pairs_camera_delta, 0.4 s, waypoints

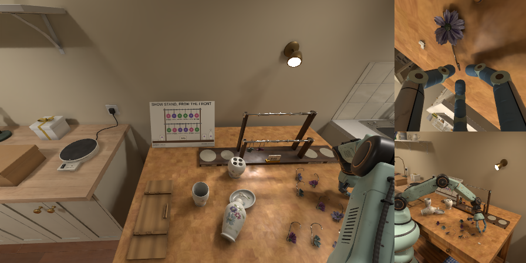R 742 294 674, 49 82 30, 3 -36 93, 20, tips 0 -18 147, 15 9 147, -16 9 147. Base. Camera 684, 0 -79 -61

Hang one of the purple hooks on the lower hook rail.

position x=+10 y=+14 z=+4 rotation rx=+0.0 ry=+0.4 rz=+0.3 grip=-17 thumb thumb_x=+0 thumb_y=+10 thumb_z=+0 index index_x=-9 index_y=-6 index_z=-1 middle middle_x=+7 middle_y=-4 middle_z=+0 | base forward=+0 left=+0 turn_left=+0.0
